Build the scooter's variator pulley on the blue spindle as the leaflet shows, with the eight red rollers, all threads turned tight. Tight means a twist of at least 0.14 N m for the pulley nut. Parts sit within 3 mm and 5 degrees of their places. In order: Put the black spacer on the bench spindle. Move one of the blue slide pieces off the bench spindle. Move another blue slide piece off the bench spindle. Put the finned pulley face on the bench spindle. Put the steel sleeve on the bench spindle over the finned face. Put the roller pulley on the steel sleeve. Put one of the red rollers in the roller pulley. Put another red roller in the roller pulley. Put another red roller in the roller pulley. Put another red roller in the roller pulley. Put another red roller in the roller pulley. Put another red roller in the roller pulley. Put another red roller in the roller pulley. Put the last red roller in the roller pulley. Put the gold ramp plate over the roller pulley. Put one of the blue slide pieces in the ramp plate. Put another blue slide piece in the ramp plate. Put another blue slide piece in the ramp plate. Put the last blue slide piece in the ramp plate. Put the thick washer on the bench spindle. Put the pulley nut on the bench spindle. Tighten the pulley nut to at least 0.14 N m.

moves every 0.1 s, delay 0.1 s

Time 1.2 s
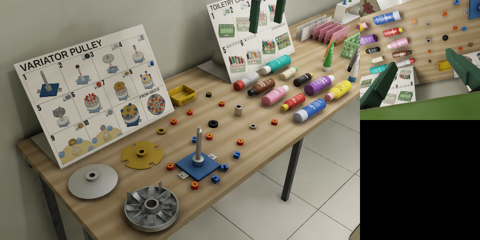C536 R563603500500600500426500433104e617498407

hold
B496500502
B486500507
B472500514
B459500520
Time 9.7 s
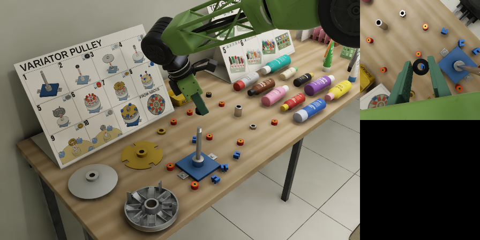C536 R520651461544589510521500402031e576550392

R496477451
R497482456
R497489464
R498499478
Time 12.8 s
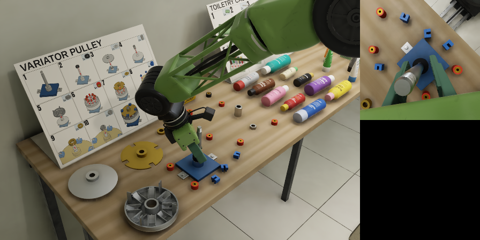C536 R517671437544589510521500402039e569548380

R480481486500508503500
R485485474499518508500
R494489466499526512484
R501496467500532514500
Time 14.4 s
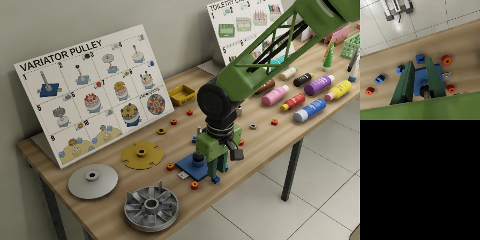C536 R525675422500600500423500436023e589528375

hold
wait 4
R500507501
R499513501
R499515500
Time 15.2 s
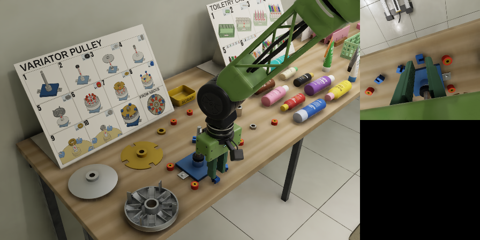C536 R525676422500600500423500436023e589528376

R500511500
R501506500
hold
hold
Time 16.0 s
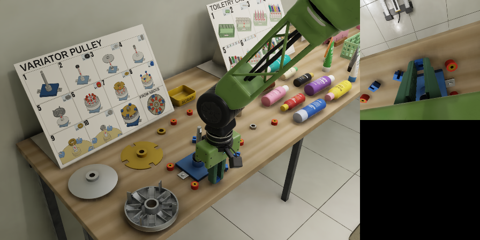C536 R525681422500600500423500436015e587531377

R500499500
R500490500
R502482502
R511479510
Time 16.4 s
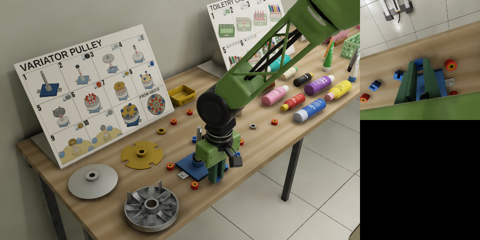C536 R525680422500600500423500436014e587530377

R522484520
R533491530
R540496536
R543498539
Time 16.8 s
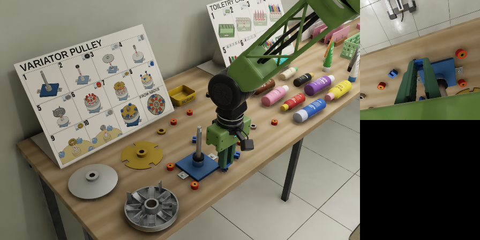C536 R534673430500600500423500436014e595525380

R542499538
R538503534
R532506529
R519509518
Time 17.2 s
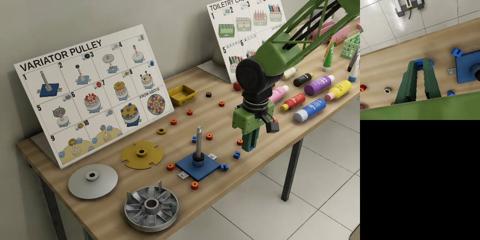C536 R552673446500600500423500437014e606524389

R508511508
R502508502
hold
hold
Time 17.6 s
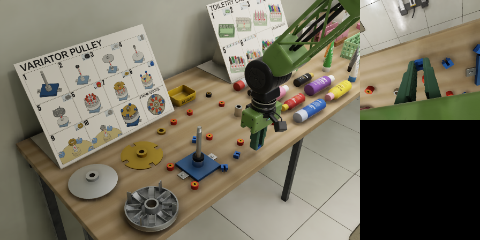C536 R557677451500600500423500436014e607526393

hold
R500506499
R500511499
R500512500
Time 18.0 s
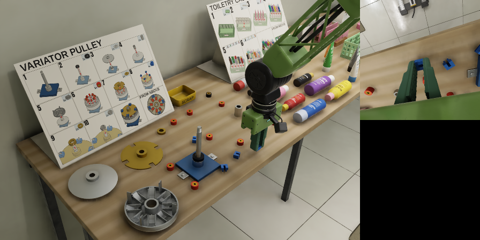C536 R557678450500600500423500436014e607527394

R500508500500500500510
R500504500500500500508
hold
R500500500
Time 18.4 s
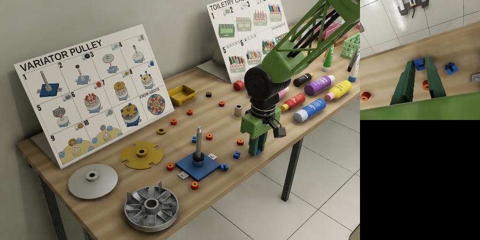C536 R557681451500600500423500436022e606529395

R500499500
R499492500500501500500
R498484499499505499500
R494483495496516498500
R489488491494527497500
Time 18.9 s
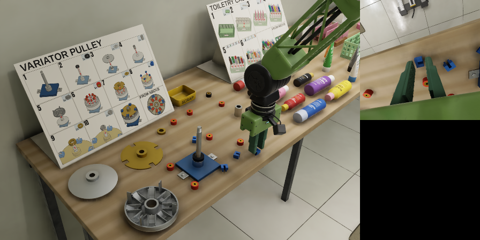C536 R557678450500600500421500439022e606527394

R485493489493534497500
R484495488492536497500
R484496489491537498500
R484496489491537500500
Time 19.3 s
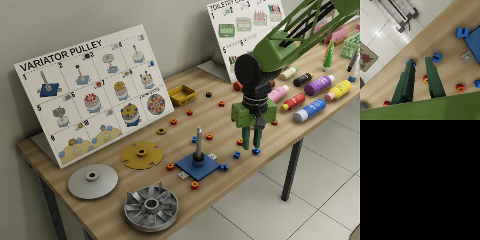C536 R551674446502599489402500480022e604528393

R484496489491537502500
R483496489491537503500
R483496489491537504500
R483496490492536505500
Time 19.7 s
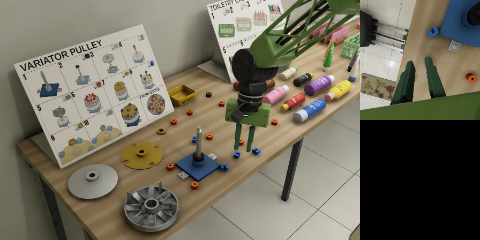C536 R544672441491597478406500535022e604529395

R483496490493536506500
R483496491494537506500
R483496491494537507500
R483496491495536508500
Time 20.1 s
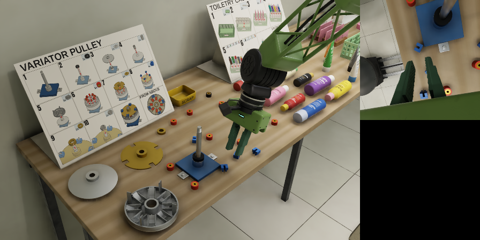C536 R536670437471593478438500579022e607526393

R485498492497532508500
R487501493499529507500
R490506496499521505500
R495509497500512503500
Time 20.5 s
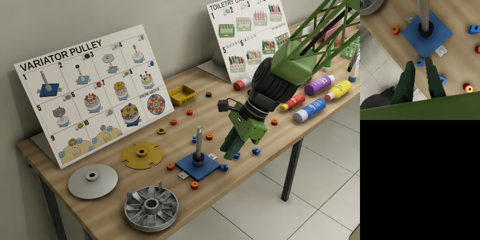C536 R530670434453588492482500598022e608523388

R498508500500505502500
R499504499
hold
hold
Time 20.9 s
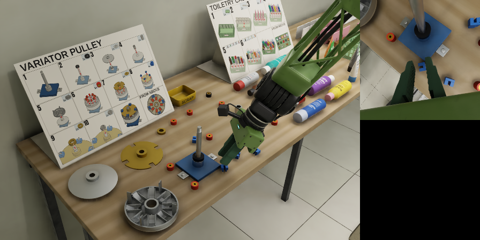C536 R528673433450587497494500600022e606523387

R500501500
R500507500
R500513500
R500515500
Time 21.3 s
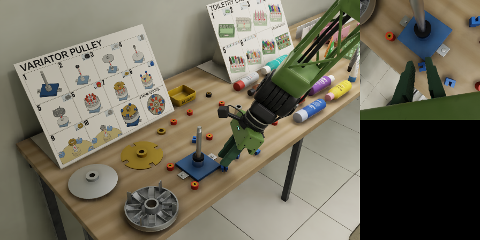C536 R528675433450586497493500600022e606524388

R500511500
R500506500
hold
hold
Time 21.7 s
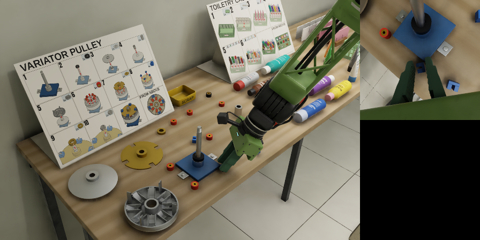C536 R528679433450586497493500600022e603527390

R500500500500501500485
hold
hold
hold
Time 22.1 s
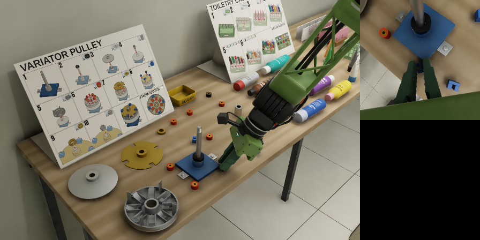C536 R528679433450587497494500600015e603527390

R500498500
R500491500
R500483502
R502481512
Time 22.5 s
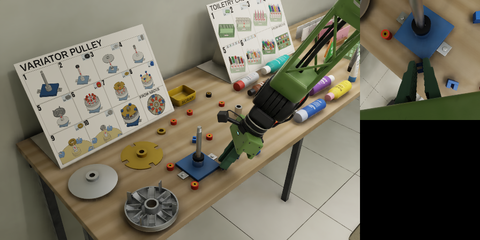C536 R528676433450587497494500600014e604526389

R503483524
R505491539
R507496549
R508500554
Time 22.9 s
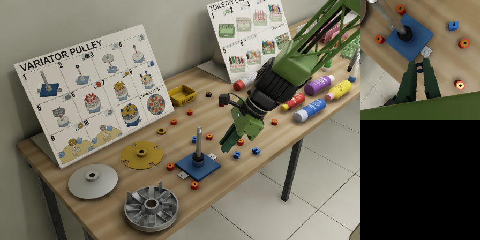C536 R530670445450587497494500600014e608524392

R506498542
R503499521
R500500505
hold
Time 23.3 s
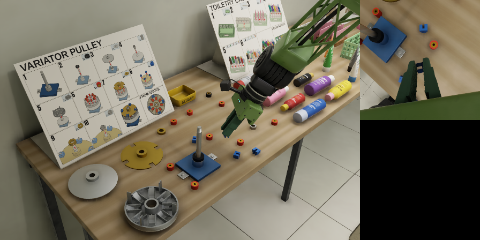C536 R532670459450587497494500600014e611529401

R500500500
R500500500
hold
R500501500e497497503
Re495494506
Re494492508
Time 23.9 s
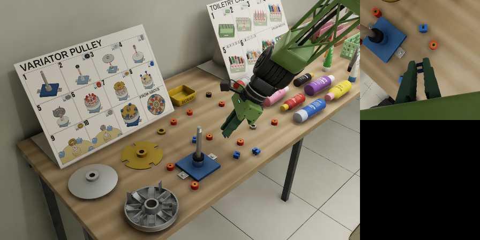C536 R532670459450586497494500600014e611529401

Re493493508
Re494493508
R500500500e494493507
R500499500e495494505
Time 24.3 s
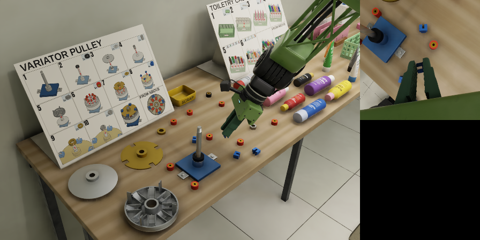C536 R532670460450587497494500600014e608525404

Re497496504
hold
hold
hold
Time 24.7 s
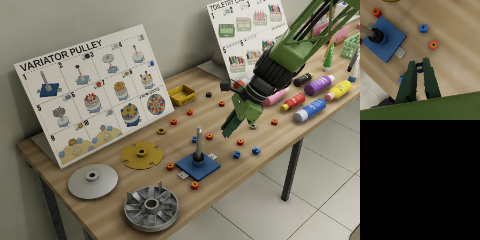C536 R532670459450587497494500600014e607524406

hold
hold
R501500508
R502501516
R503504522500499500500
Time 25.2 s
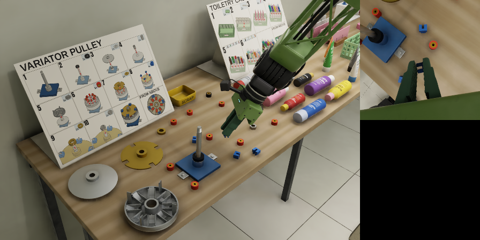C536 R532670461450587497494500600014e607524406

R503506522
R503509517
R502512509
R500512503
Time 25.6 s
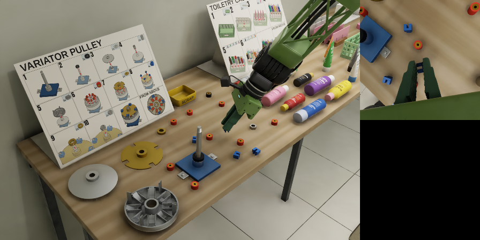C536 R534673469450587497493500600014e608528412

R500511501
R500510500
R500508500
hold
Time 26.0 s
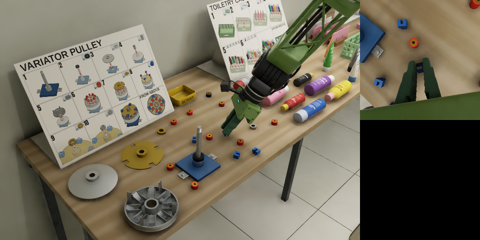C536 R534678470450587497493500600014e607532414

hold
hold
hold
R500500500500500499510
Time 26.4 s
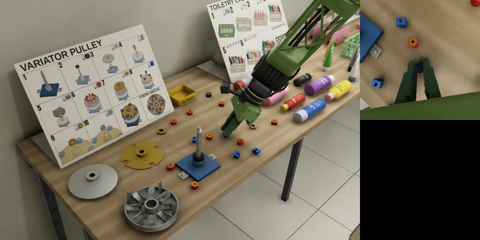C536 R534679470450587497493500600014e606532415

R500499500500500499508
R498491499
R495480497
R483472490500501497500
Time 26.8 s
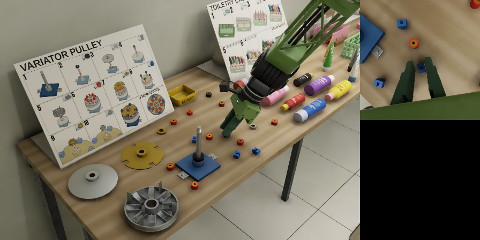C536 R533676470451587497493500600022e606531414

R470471483500502494519
R459474478501502492500
R456480476501502492500
R453488475500502492500
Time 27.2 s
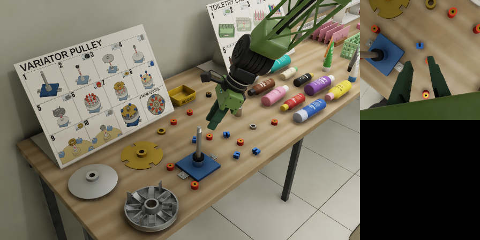C536 R520665462458591498496500600037e601525404

R452493474500502492500
R452499473500502492500
R451503473500502492500
R451505474500502492500
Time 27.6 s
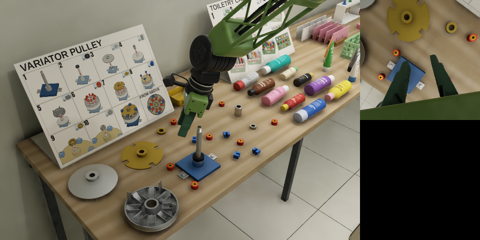C536 R499662451470595499499500600041e588528394

R452505473500502492500
R452506473500501492500
R452506473500501492500
R452506473500502493500
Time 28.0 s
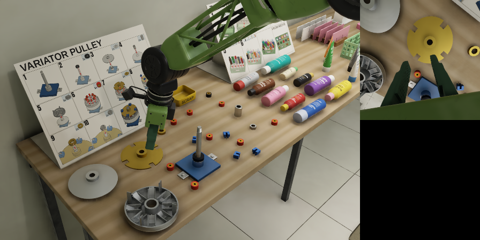C536 R479665440482598500501500600041e572537386

R452506473500502493500
R452506473500502492500
R452507474500502492500
R457508476500501494500
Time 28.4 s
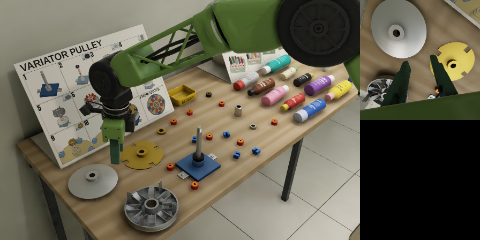C536 R458667428494600500504500600041e556552379

R465510481500501495500
R478512488500501497500
R490512494
R497507498500500500500
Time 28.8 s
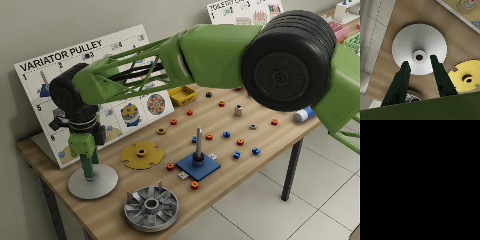C536 R445671422500600500505500600041e543568374

R499503500
hold
hold
hold
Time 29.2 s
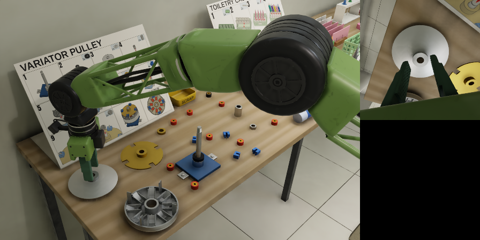C536 R445673421500600500505500600041e542569374

hold
R500504500
R500509500
R500511501
R500509501
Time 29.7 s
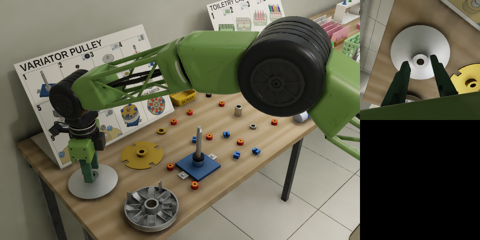C536 R445675421500600500505500600041e542570375

R500505500
hold
hold
R500500500500500500481
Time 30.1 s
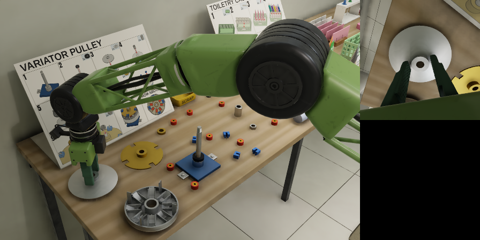C536 R445677422500600500505500600041e542571375

hold
hold
hold
hold
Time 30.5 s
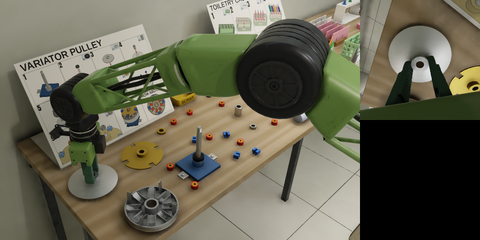C536 R445677422500600500505500600032e542571375

hold
R500495500
R500485500
R508474502
R521467505
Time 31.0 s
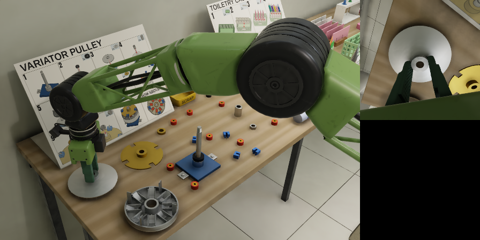C536 R445675422500600500505500600032e542570375

R535466508
R543468510
R548470511
R549470511
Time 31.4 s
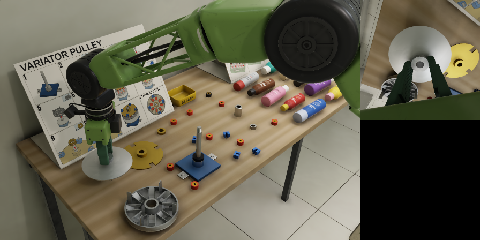C536 R458662424500600500505500600032e552553375

R548470511
R549470511
R549471511
R549471511
